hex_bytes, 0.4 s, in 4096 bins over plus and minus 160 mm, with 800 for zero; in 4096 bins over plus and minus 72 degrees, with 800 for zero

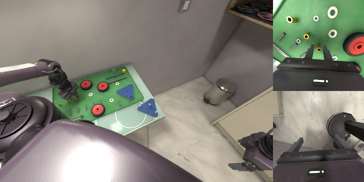R 408 499 51, -1 100 0, -70 0 -71, 110. L -420 638 396, 0 100 0, 34 0 94, 32. Base. Head 30 54. Camera 1471, 0 81 59, 100 0 0

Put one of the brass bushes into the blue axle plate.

8008008008008008000008037FF8047F6800800FFF800800800800800
